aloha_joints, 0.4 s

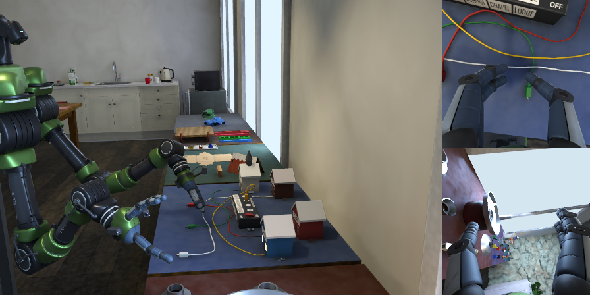R joints 45 0 137 0 -81 0, 456 -595 222, 70 -70 12, -8 8 99, 126, tips 0 -75 146, 12 74 147, -12 74 147. L joints -27 32 91 30 -86 111, 649 -103 68, 40 -5 -91, -9 -100 1, 29, tips 0 24 146, 12 -23 147, -12 -23 147. Torso joints 434. Camera 369 -1472 622, 25 94 -23, 96 -26 -2
[-0.464, 0.562, 1.581, 0.515, -1.499, 1.930, 0.23, 0.000, 0.024, 0.146, 0.012, -0.023, 0.147, -0.012, -0.023, 0.147, 0.786, 0.001, 2.396, 0.003, -1.405, 0.001, 1.00, 0.000, -0.075, 0.146, 0.012, 0.074, 0.147, -0.012, 0.074, 0.147, 0.434]

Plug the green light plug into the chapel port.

[-0.511, 0.653, 1.413, 0.557, -1.583, 2.102, 0.23, 0.000, 0.024, 0.146, 0.012, -0.023, 0.147, -0.012, -0.023, 0.147, 0.786, 0.001, 2.398, 0.003, -1.406, 0.001, 1.00, 0.000, -0.075, 0.146, 0.012, 0.074, 0.147, -0.012, 0.074, 0.147, 0.433]
